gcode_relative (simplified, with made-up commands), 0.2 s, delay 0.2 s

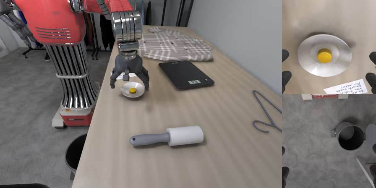R 505 33 966, 0 0 -100, 0 100 0, 126, tips 18 -74 147, 18 74 147, -18 74 147, -18 -74 147. L 627 508 845, -26 3 -97, -12 -99 0, 121, tips 18 69 147, 18 -68 147, -18 -68 147, -18 68 147. Camera 1063 513 1159, -76 7 -64, 5 100 5

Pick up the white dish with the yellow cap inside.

T2 G91 G1 X-5.8 Y1.0 Z-15.2 A0.0 B0.0 C0.0 S120.8
